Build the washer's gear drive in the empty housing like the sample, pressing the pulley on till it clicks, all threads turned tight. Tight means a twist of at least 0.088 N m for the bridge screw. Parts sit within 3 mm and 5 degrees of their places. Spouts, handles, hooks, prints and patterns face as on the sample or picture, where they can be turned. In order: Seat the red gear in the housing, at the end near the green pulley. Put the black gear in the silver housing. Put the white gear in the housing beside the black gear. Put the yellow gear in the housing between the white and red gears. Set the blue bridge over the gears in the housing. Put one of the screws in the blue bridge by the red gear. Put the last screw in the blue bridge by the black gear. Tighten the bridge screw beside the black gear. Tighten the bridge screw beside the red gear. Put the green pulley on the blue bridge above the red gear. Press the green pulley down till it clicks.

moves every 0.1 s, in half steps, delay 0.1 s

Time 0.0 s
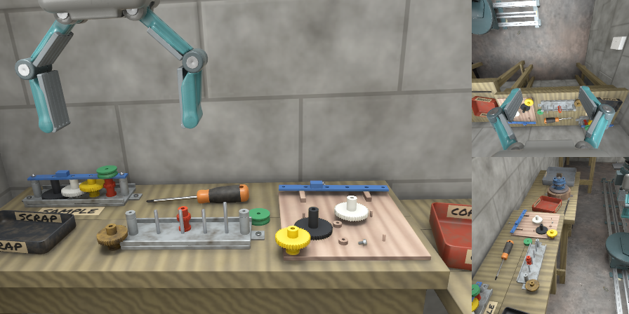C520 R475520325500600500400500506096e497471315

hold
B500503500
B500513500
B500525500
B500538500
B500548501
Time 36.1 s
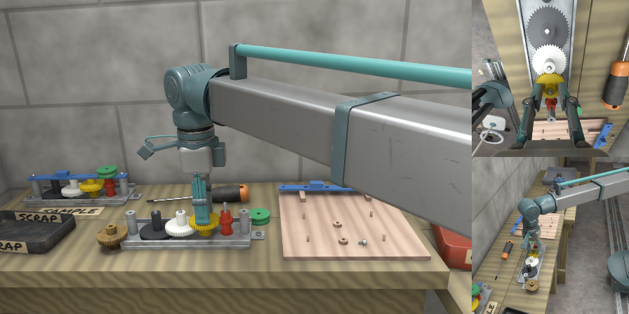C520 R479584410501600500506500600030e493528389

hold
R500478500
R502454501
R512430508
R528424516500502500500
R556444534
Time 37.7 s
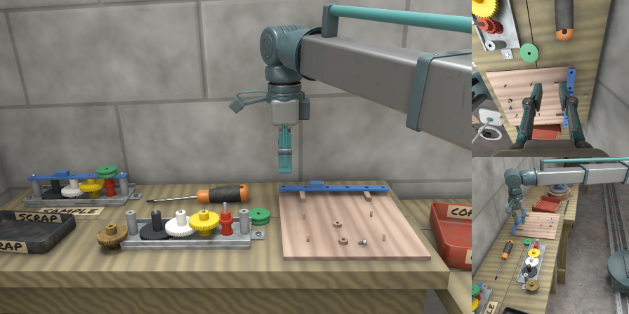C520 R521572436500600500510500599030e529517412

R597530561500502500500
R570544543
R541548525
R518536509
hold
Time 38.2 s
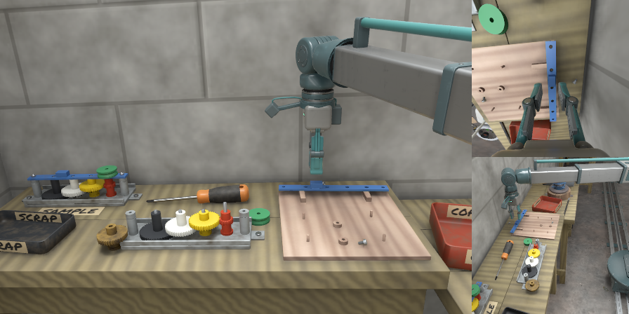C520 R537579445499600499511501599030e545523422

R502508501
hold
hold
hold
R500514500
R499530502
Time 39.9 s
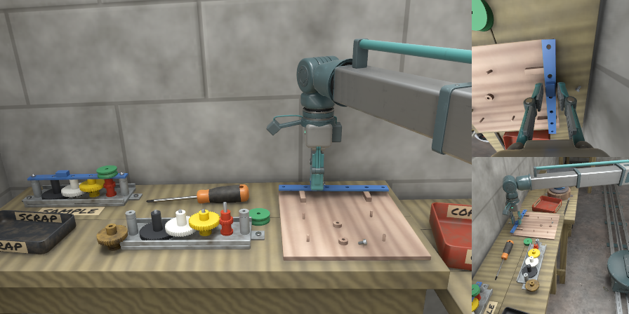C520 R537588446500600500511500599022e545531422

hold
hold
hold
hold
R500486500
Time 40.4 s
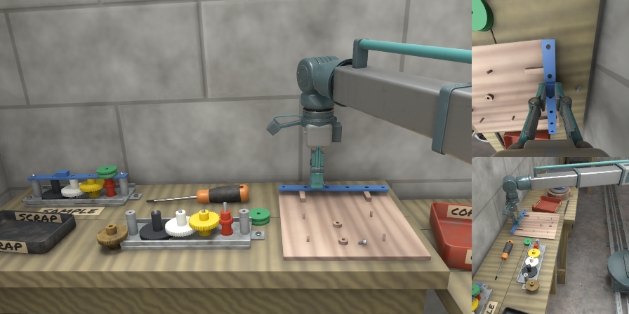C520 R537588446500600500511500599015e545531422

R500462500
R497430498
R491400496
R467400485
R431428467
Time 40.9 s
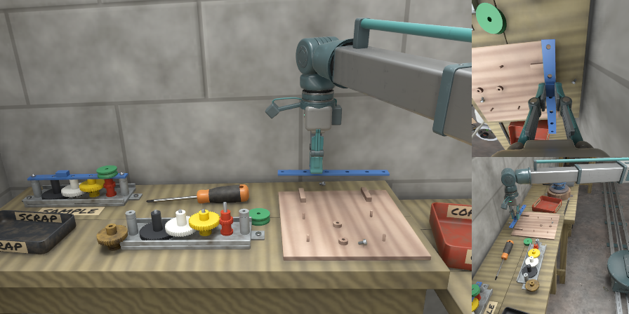C520 R536576446500600500511500599015e545523422

R399464451501498498500
R380488443
R373498441500498500500
R372500440500498500500
R372500440499496502500
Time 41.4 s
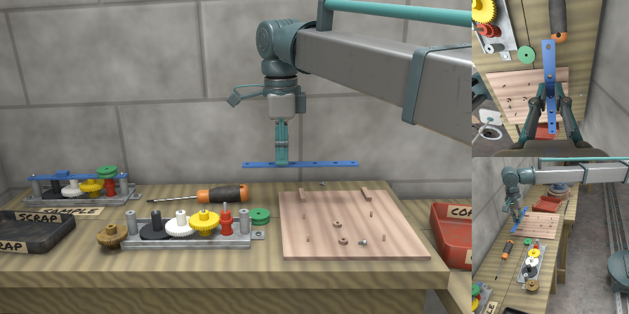C520 R515569436500600500510500599015e527515414

R372500440
R373500439
R373500439500498500500
R373500439
R372500440500496500500
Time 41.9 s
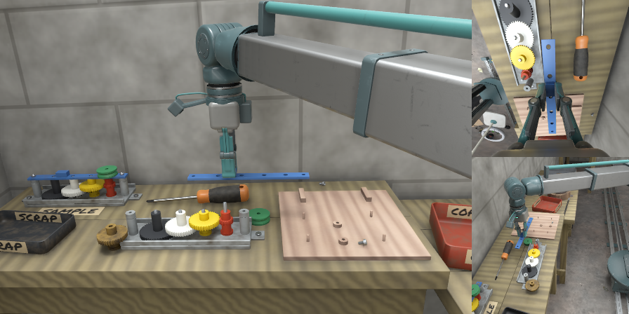C520 R488569423500600500508500600015e504515403

R378502442
R385504446
R407510456500498500500
R436522470
R463526483
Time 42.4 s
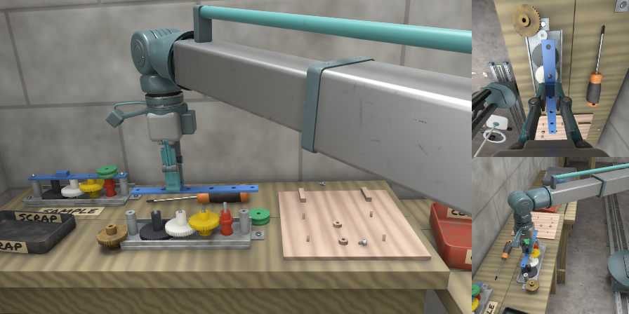C520 R465570412501600500507500600015e482515393

R486520493
hold
hold
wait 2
R501504498
R501510498499500502500
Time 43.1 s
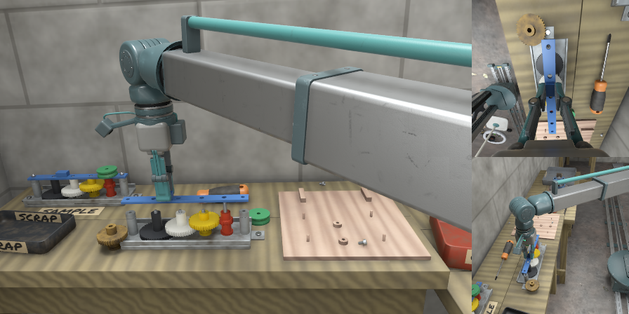C520 R462573411500600500506500600015e477518391

R501516498
R500518500
R500518500
R500518500
R500516500
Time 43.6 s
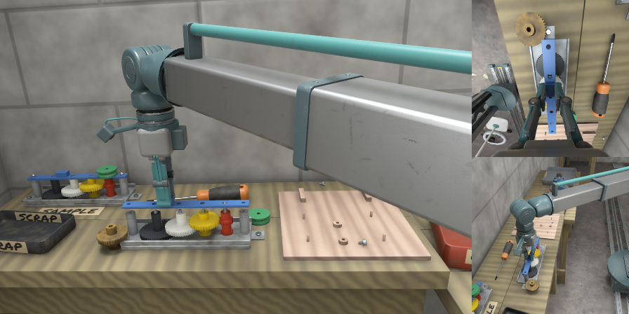C520 R462576411500600500506500600015e478521391

R500514500
R500510500
hold
hold
hold
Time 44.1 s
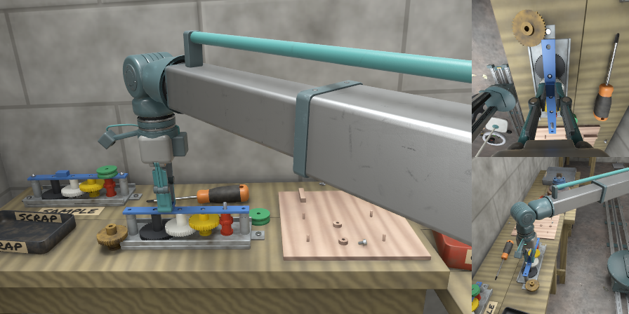C520 R462579411500600500506500600015e478523391

R500500500500500500510
R500500500500500500509
hold
hold
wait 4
R503476499500500500497
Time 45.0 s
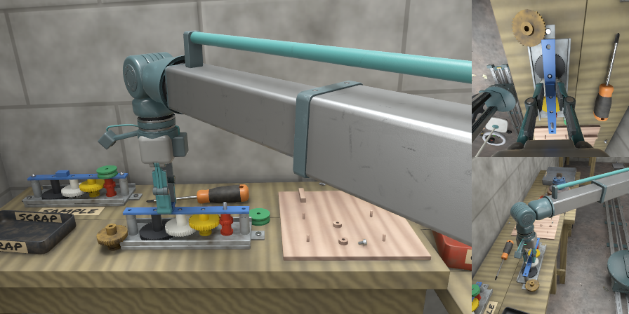C520 R462579411500600500506500600024e478523391

R508454498500494500500
R538448494500464500500
R571460486500430500500
R603480481500400500500
R620492478500384500500
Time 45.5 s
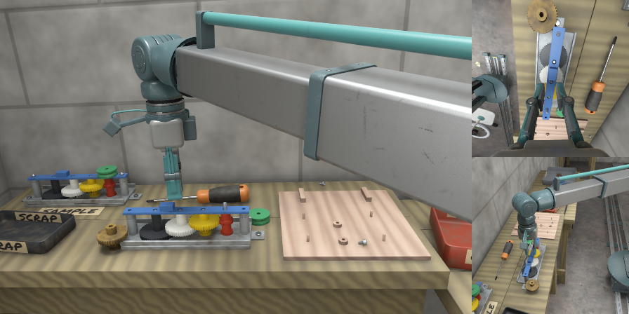C520 R469571409500600500483500599021e482517390

R625500476502378501500
R628502476503374499500
R630502477501374498500
R630502477501372498500
R628502476499372497500
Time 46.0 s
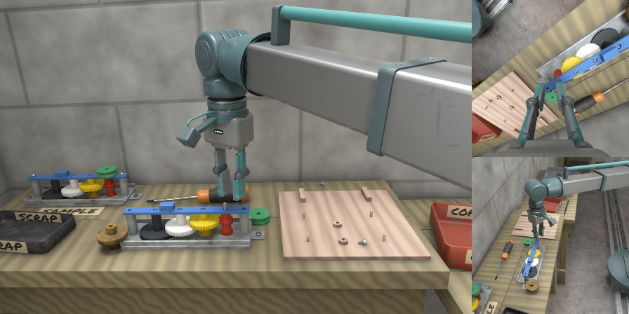C520 R495571404500600500414499550021e507517384

R628502476500372500500
R628502476501374498500
R630502477501374498500
R630502477501374498500
R628502476499372497500
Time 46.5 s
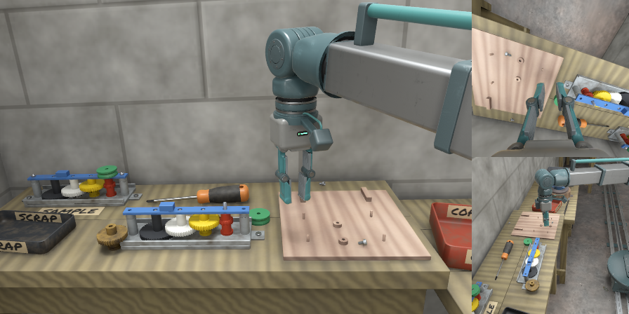C520 R522572399500600501407500463021e531517378

R625504476499372497500
R620512478499376497500
R603536481500396500500
R581560486500422500500
R549572491500452500500
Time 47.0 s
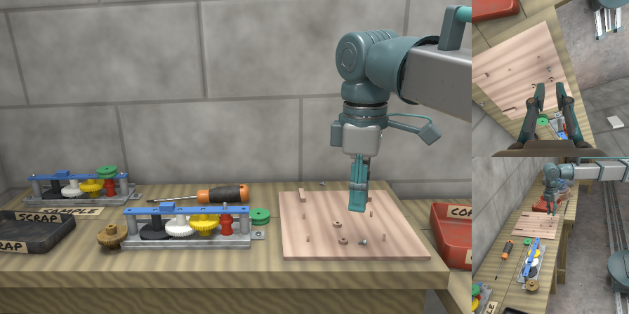C520 R546575395500600500465500406021e553519372

R525568495
R508546498
hold
hold
hold
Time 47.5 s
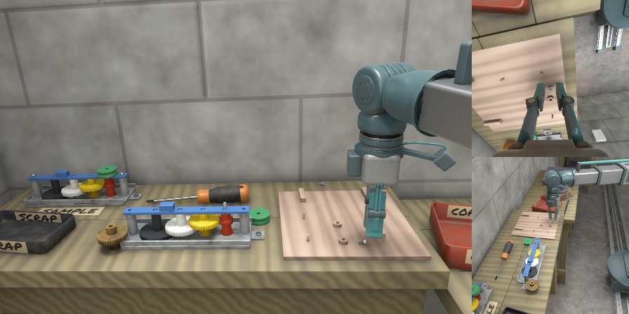C520 R551586394500600500480500402021e559529370

hold
R498506499500500500494
R497512501
R497518501500502500500
R497520501
R498520499
R500518500
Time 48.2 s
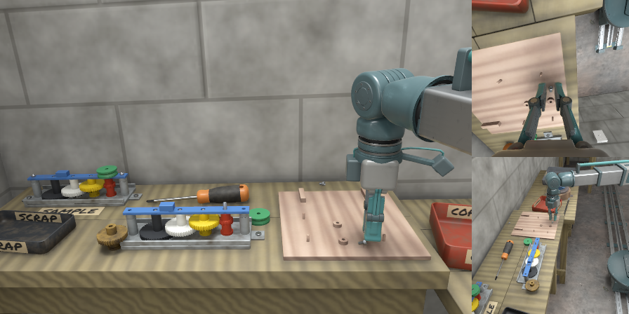C520 R550588394500600500479500402015e559532370

R500518500
R500516500
R500512500
hold
hold
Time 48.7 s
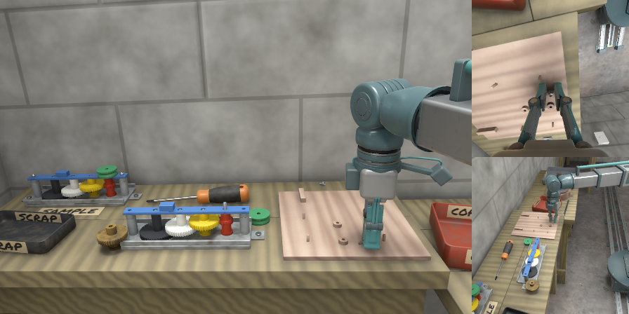C520 R550592394500600500479500402015e559535370

hold
R500500500500500500492
hold
hold
hold
hold
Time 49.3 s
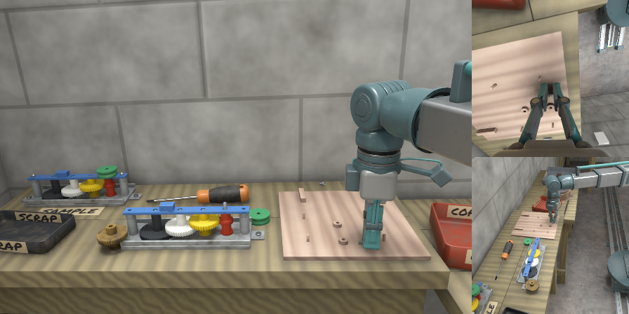C520 R550592394500600500479500402010e559535370

R500500500500500500497
R500496500
R500478500499504502500
R500454500497512505500
R498420499490532512500
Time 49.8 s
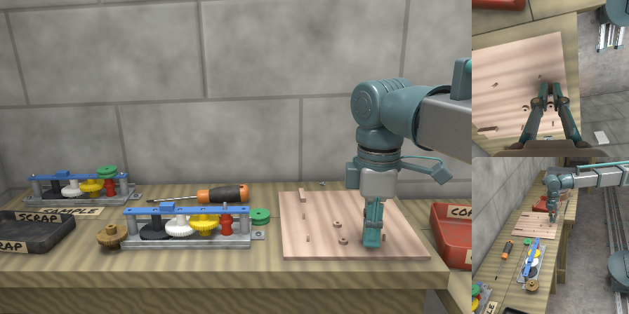C520 R550590394499600500478500402009e559534370

R496396499484550521500
R484396502476566525500
R470412506471574529500
R451442513465578528500
R438468519461578527500
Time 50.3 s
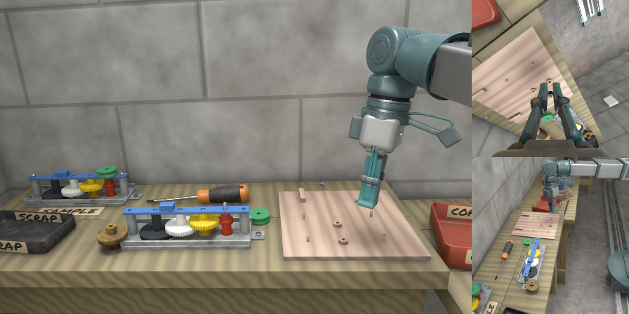C520 R547571394482598490444482420009e564519375

R428486522455576525500
R423494524451576523500
R420498524448574521500
R420498524445572519500
R421498522441568517500
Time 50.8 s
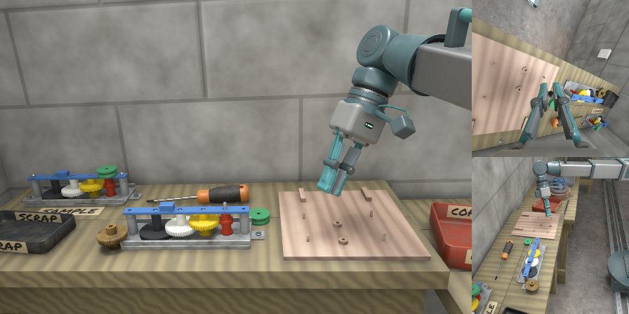C520 R532569399457587476418451470009e564520387

R421498522438566515500
R421498522433562511500
R423498524429560511500
R421496525427556510500
R421496525424554507500
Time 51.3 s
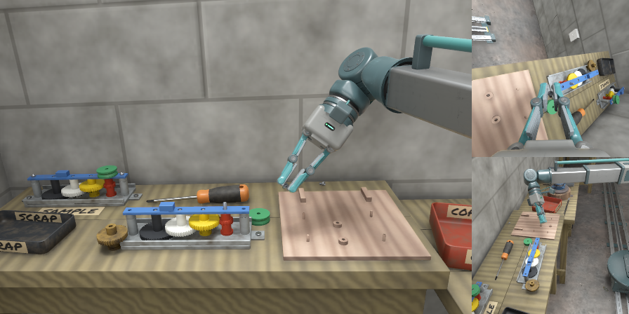C520 R516568404436568465423445533009e560529399

R423498524422548506500
R428502522420544505500
R442518519420538503500
R457532515422534502500
R476544508433526500500
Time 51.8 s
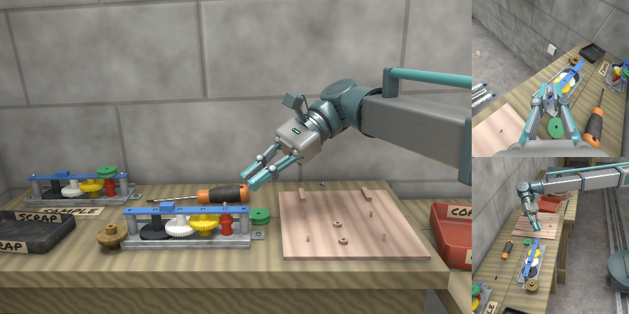C520 R501569408421543457444476579009e554542408

R488544504447518501500
R497532501468510501500
hold
R500504500496502499500
R500500500
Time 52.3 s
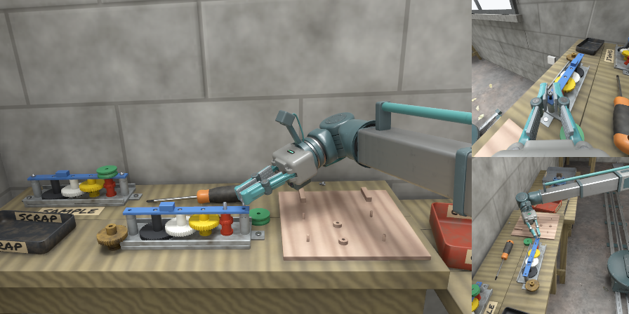C520 R499576409416530455452500588009e554556411

hold
hold
R501504498503500499500
R501508498
R499512497504500498500
R498512499
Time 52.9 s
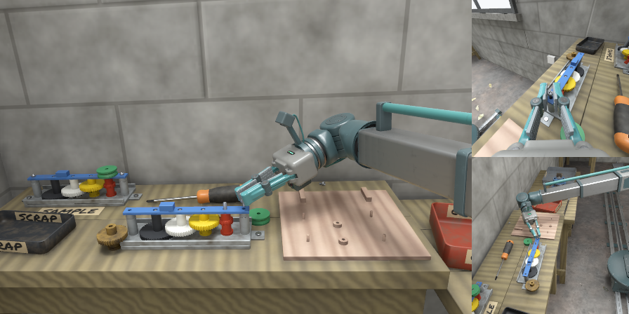C520 R499577409416530455453500588009e554556411

R498510499
R500510500500500500500
R500510500
R500510500
hold
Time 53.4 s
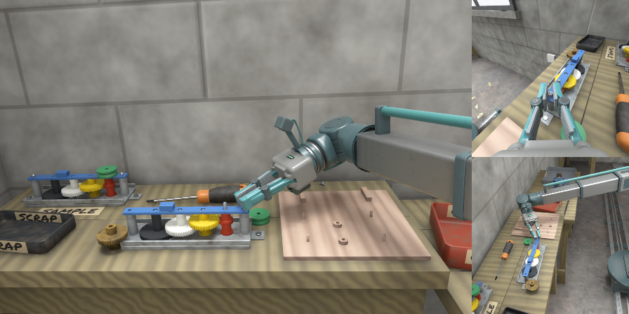C520 R498579409416531455453499588009e553558411

hold
R500500500
hold
hold
hold
R500500500500500500510
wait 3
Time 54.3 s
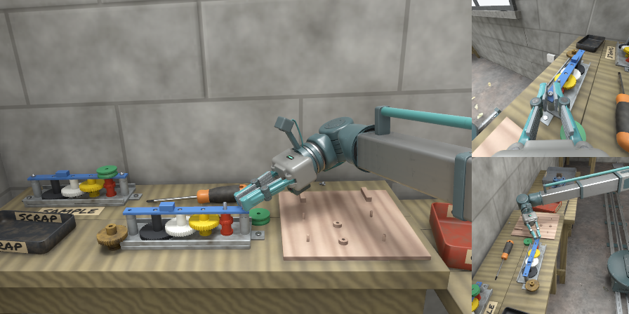C520 R498579409416531455453499588013e553558411

hold
hold
R502480501
R507462504499502497500
R525460521499516490500
R543472537499534483500
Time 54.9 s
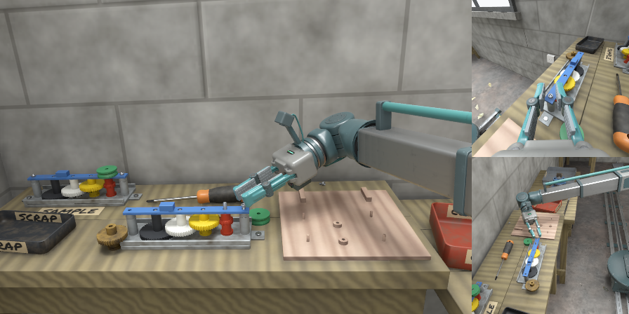C520 R499575409416532456453500588019e554556411

R561488556499550476500
R570500565499558473500
R576506574499564473500
R578508575498566475500
R580510576498568477500
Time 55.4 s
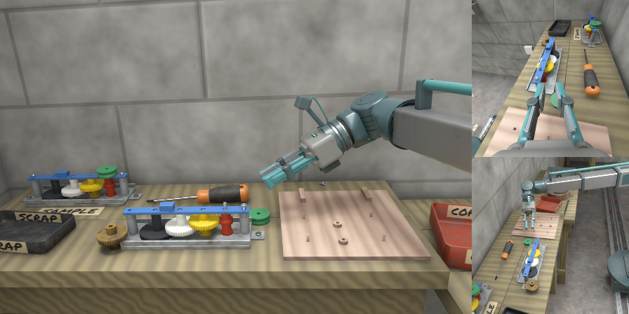C520 R512574422412546487489506599019e566546405

R581510574499570480500
R581508574500570481500
R581508574503570485500
R581506574503570488500
R581508574504572491500
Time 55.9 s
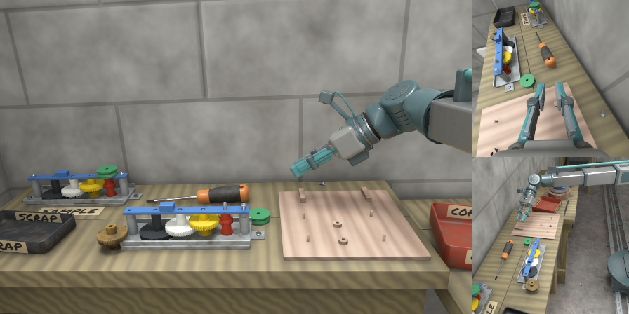C520 R528575437423558528537505593019e576542397

R581508574506572494500
R577512572507570497500
R566528567507562500500
R551546557507550500500
R528558542507532500500
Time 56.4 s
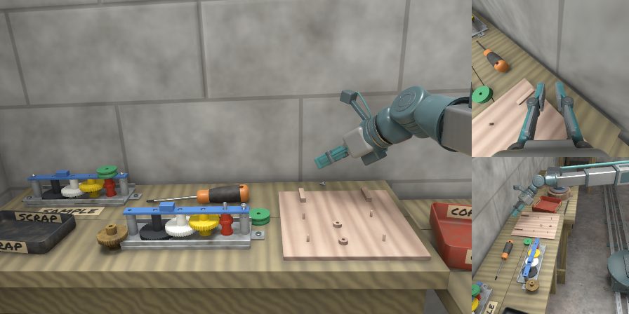C520 R544579452447558562576501565019e579543392

R510560528
R500542514
R498524506500502500500
hold
hold
